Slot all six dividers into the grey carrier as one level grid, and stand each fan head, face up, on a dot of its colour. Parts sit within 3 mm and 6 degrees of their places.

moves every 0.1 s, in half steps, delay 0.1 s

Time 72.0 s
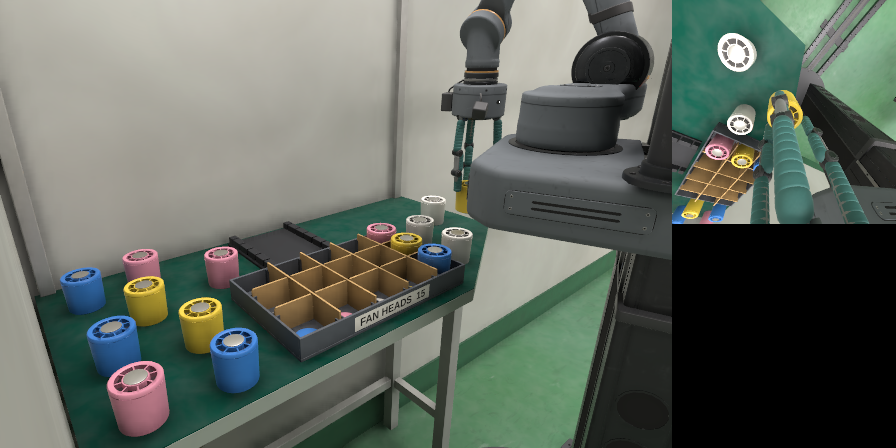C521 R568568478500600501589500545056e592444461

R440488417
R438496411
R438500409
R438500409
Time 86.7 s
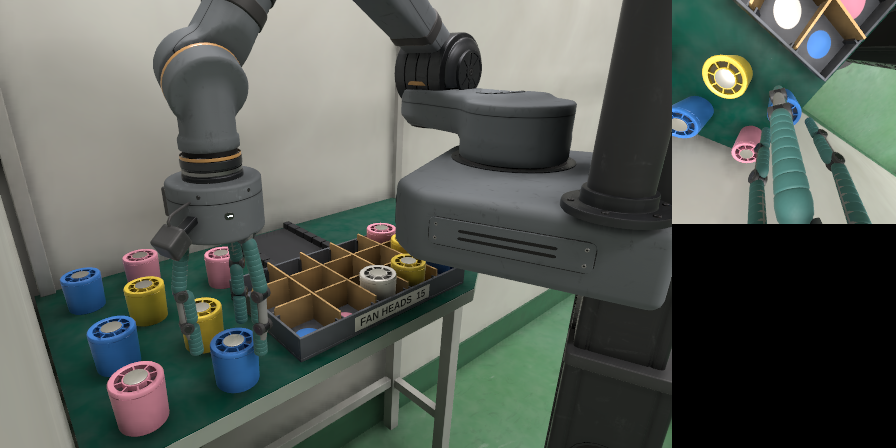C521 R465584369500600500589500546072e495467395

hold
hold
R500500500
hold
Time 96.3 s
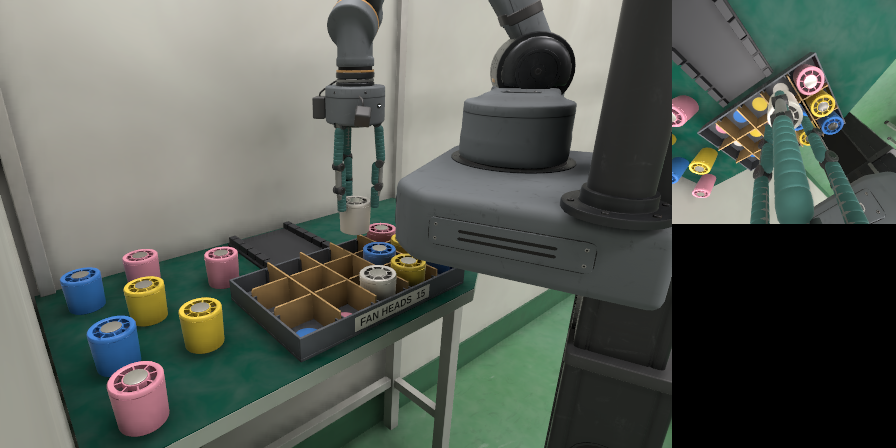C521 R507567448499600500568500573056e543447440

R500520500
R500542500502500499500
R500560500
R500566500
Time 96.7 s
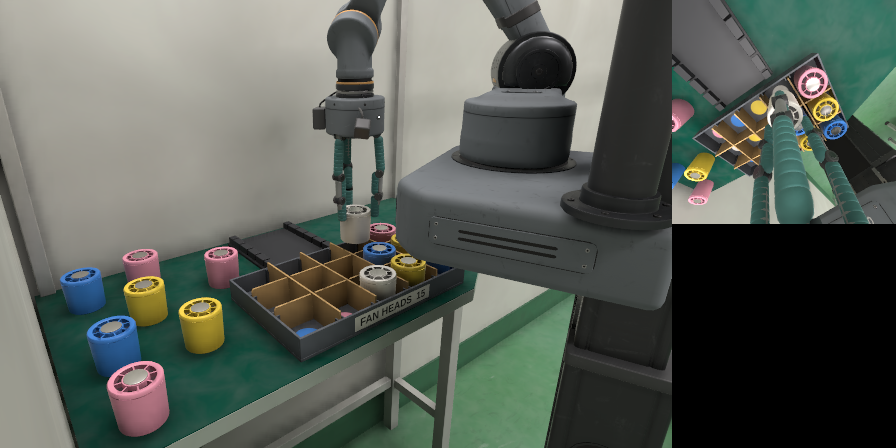C521 R507573448500600501568500573056e539449440

R501560502
R501546502
R500524500
hold
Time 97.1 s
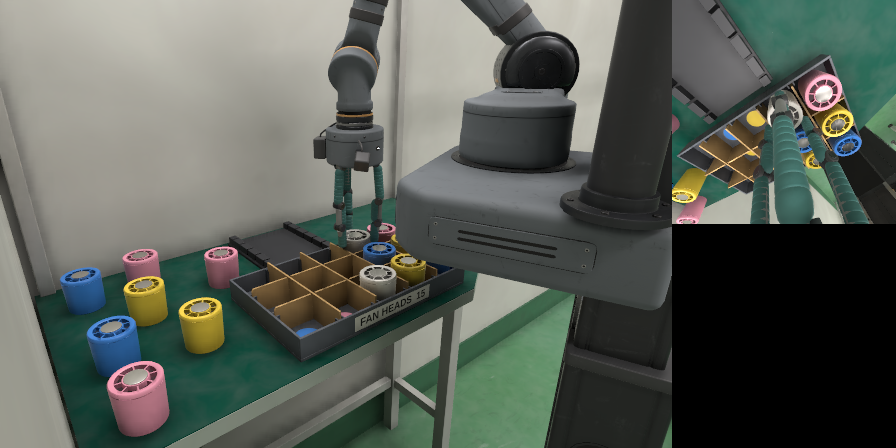C521 R507584448500600501568499573056e529456442

hold
R500502500500500500510
R500502500500500500508
hold
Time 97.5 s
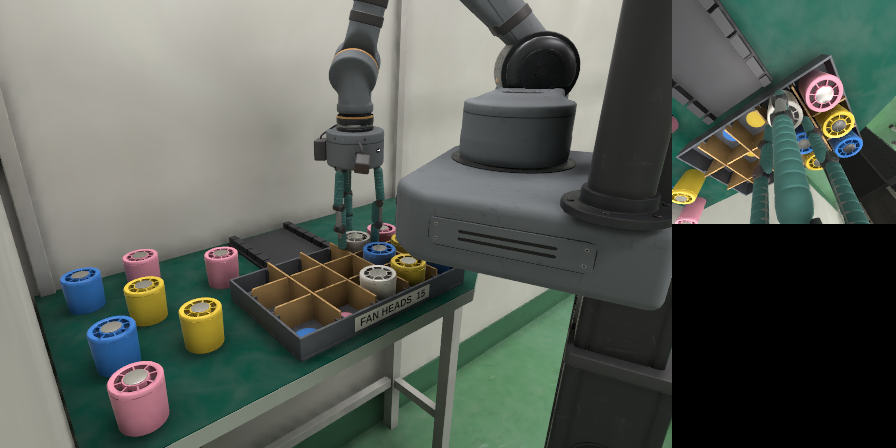C521 R507585448500600501568499573061e529457442

hold
R500496500
R500480500
R499464498
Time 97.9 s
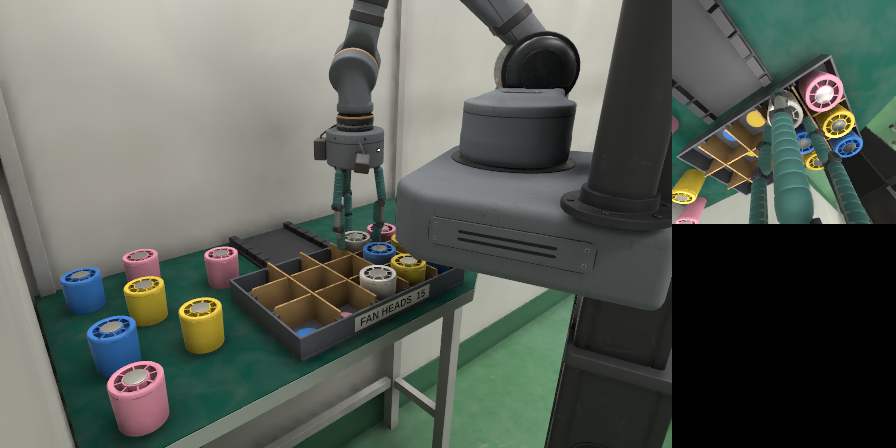C521 R507584448500600501568500573064e529456442

R491458497
R480462496500500500508
R450474489
R420486483
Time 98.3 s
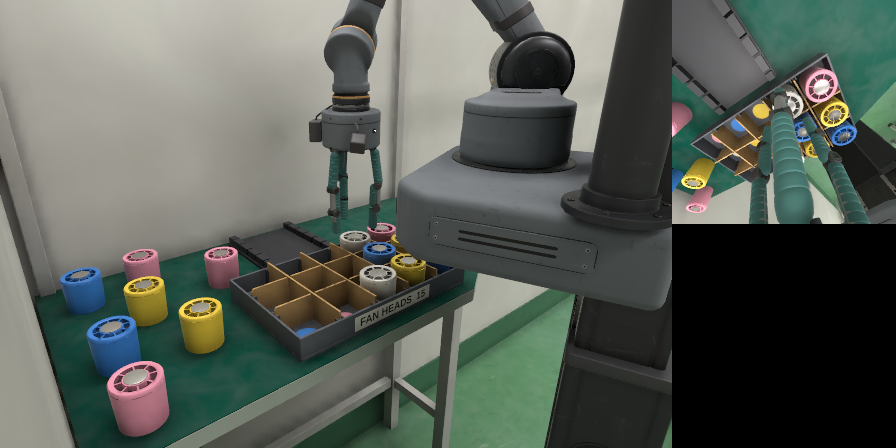C521 R504576447499600501568500573066e534452441

R402494478499500498500e442520492
R396498478e436528492
R395500476
R395500476
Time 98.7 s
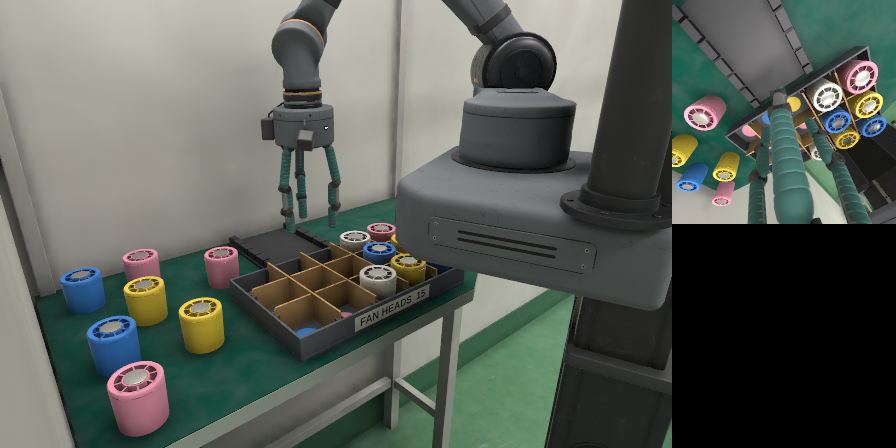C521 R483574443501600500568499573072e522455439

R394502474
R395504476
R397506478499498503500
R404508479
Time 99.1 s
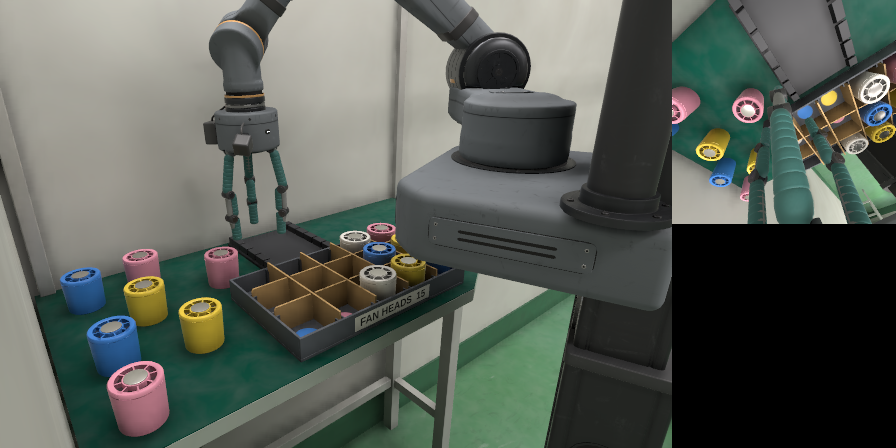C521 R460575437501600500568499573072e506461437

R429514484
R456518489
R482512496501500502500
hold
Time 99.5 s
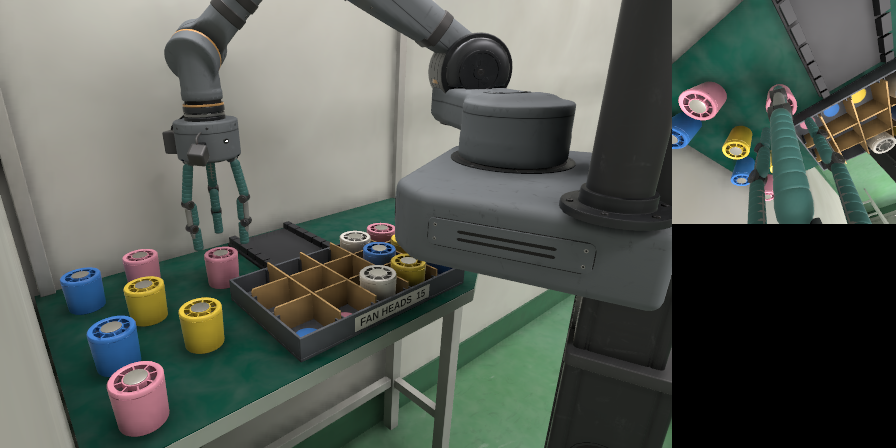C521 R447578434501600500568500573072e493468435

hold
hold
R500516500
R498530501
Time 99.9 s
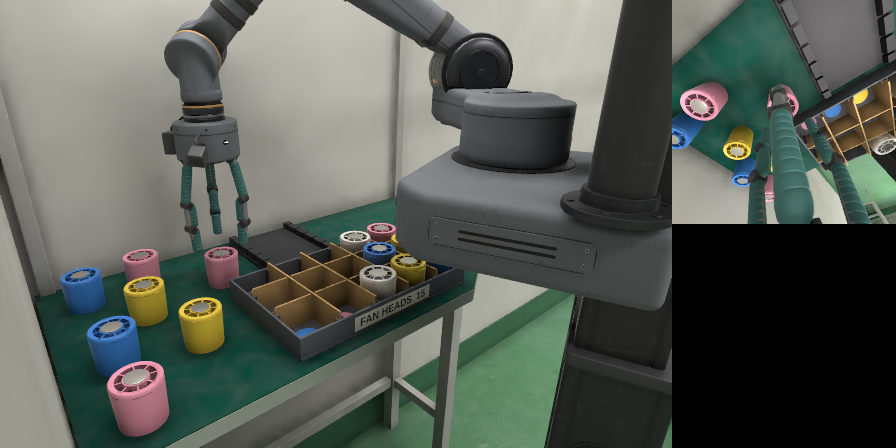C521 R447578434500600500568500573072e493468435

R499536503
R501532502500500500479
R502520499
R500508500
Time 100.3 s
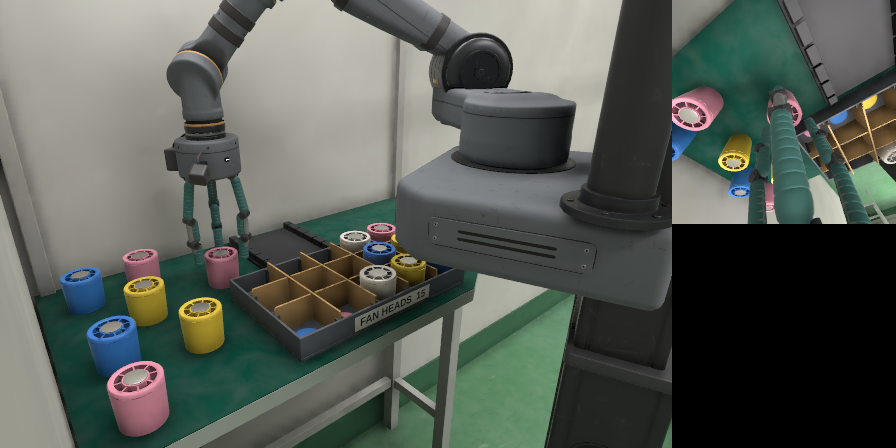C521 R447585435500600500568500573069e490472435

hold
R500500500
hold
R500498500500500500493
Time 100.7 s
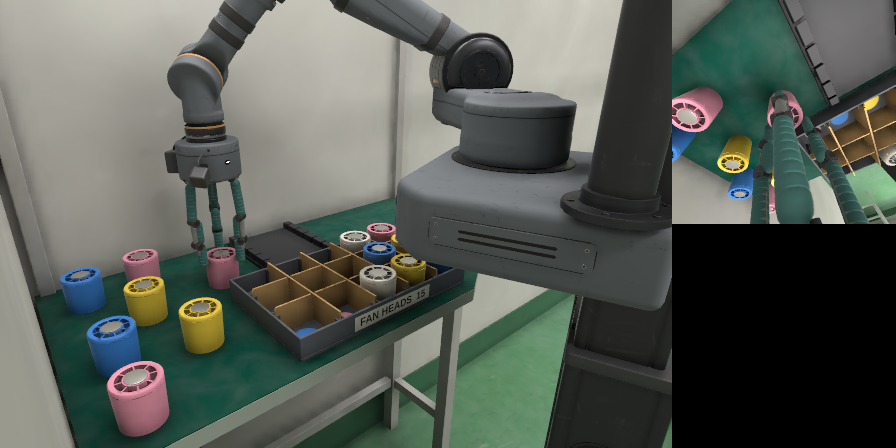C521 R447585435500600500568500573056e490473435

R500482500500500500504
R502462499
R508444497
R516436497
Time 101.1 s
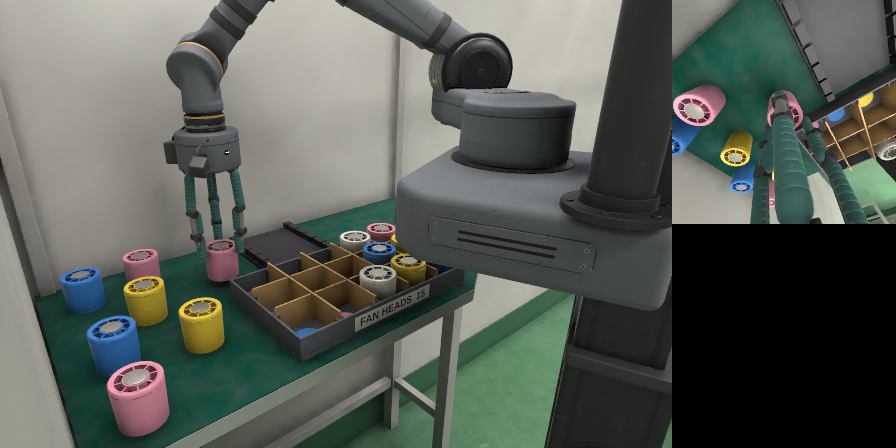C521 R447580434500600500568500573056e492470435

R536440494
R558452489
R580466486
R595478483e578464493
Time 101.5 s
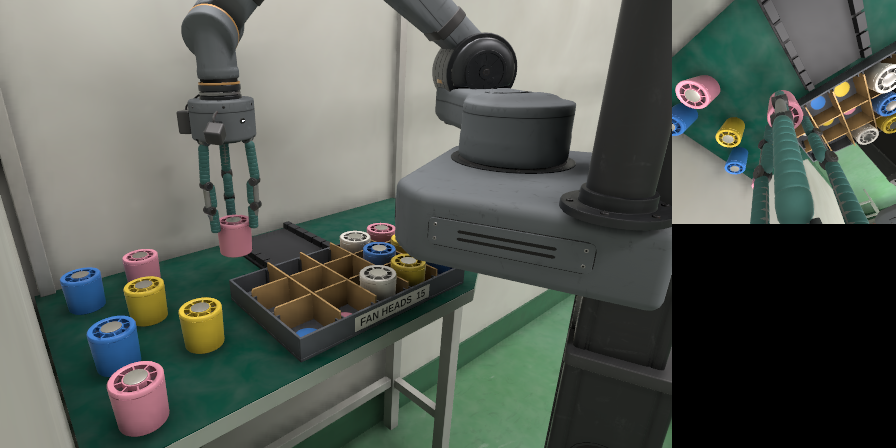C521 R456568433499600500568500573056e502461435

R603490480e583470491
R606496481
R606498481
R604500482499500498500
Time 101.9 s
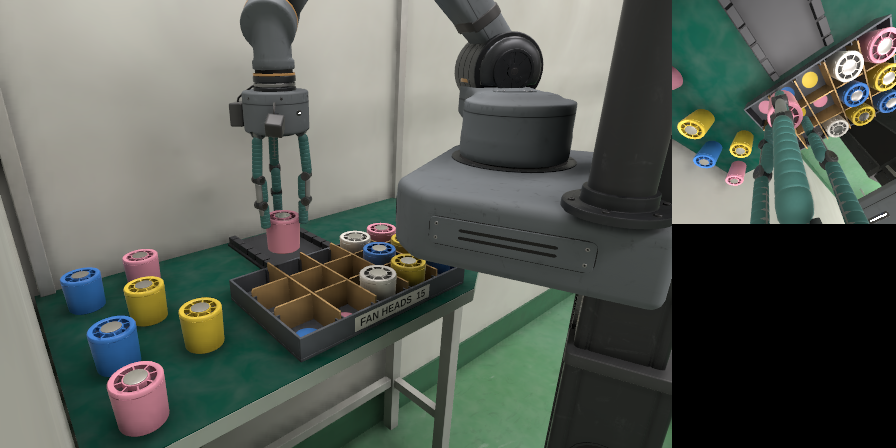C521 R478566429499600500568500573056e519453433

R601500481
R595500483
R573500486
R548500492
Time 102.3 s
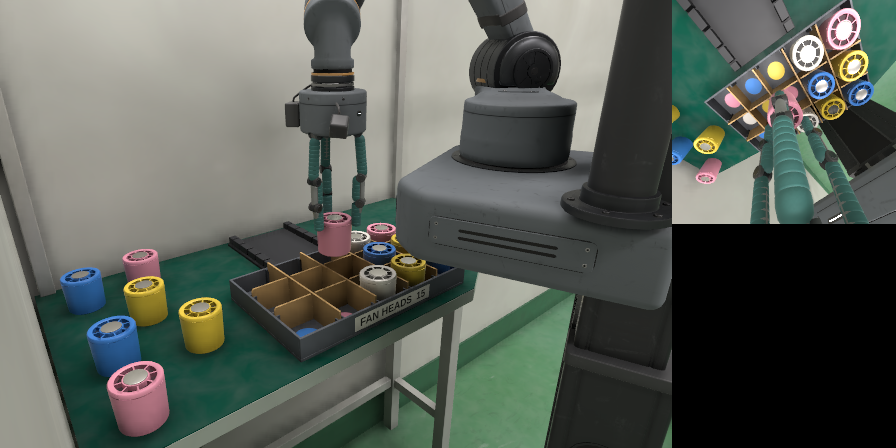C521 R499566425499600500568500573056e535447430

R522500497
R508500497
R500500500500500500500
hold
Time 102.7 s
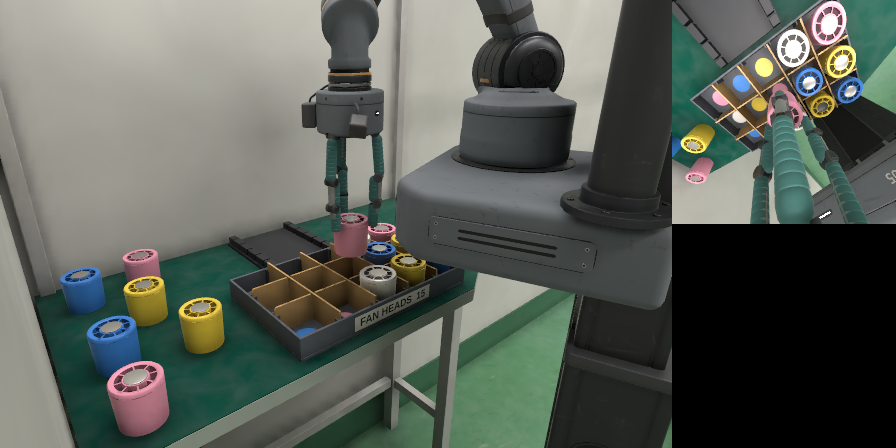C521 R504567424500600500568500573056e539446430

R500500500
R500502500
R499520498
R499540498
R500558500
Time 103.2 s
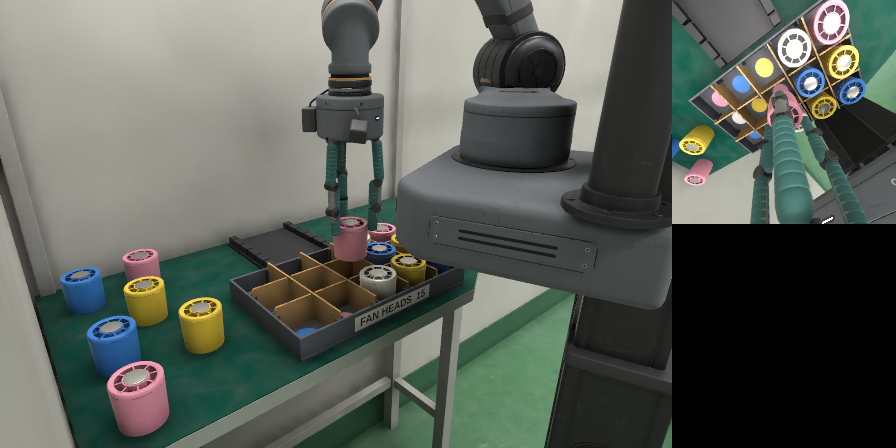C521 R504570424500600500568500573056e538447429

R501566502
R501560502
R500546500
R500524500
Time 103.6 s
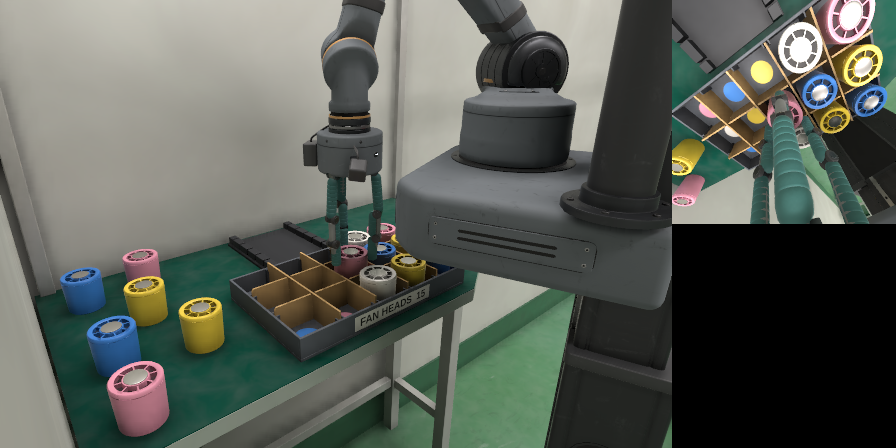C521 R504583424500600500568500573056e527454427

R500508500
hold
hold
R500500500500502500510
R500500500500502500508
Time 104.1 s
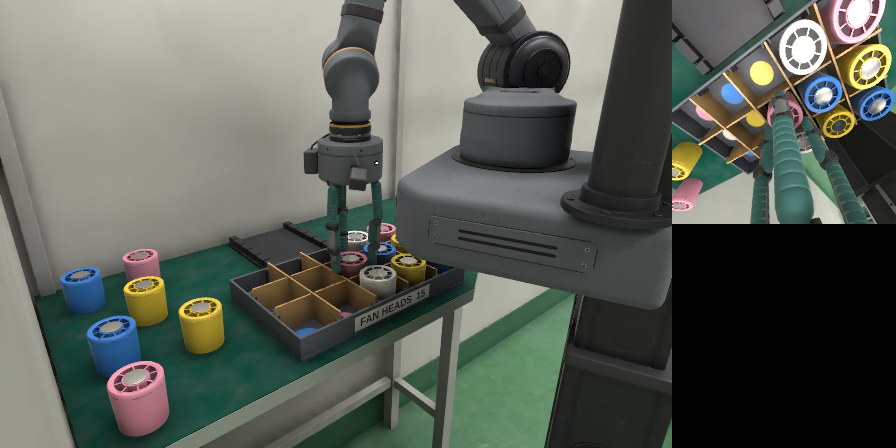C521 R503584424499600500568500573056e525456427

hold
hold
R500490500
R500474500
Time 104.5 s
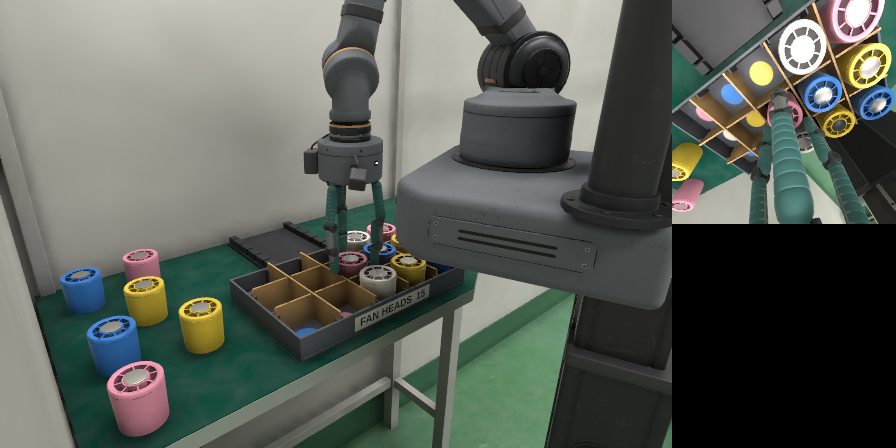C521 R503584424499600500569500573064e525456427

R497460497
R494458494
R480466477500498500508
R462480456
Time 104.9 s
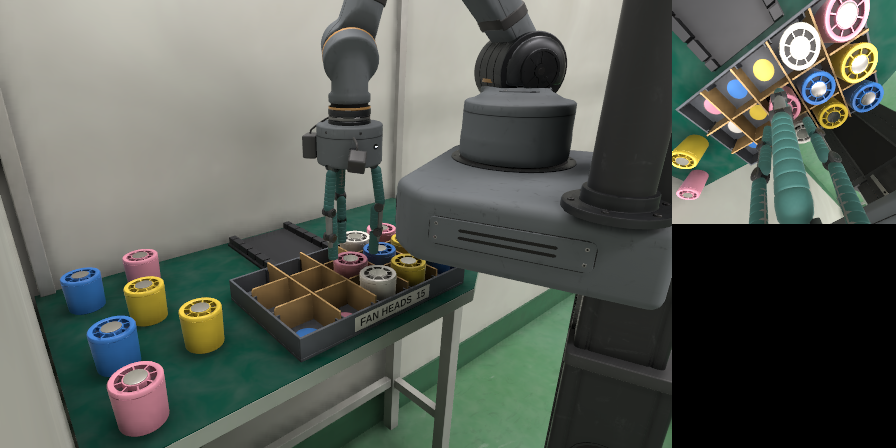C521 R503577423499600500568501573064e530451428

R445490436499496498500
R433498428500494500500
R429500422500494500500
R431500422498494501500
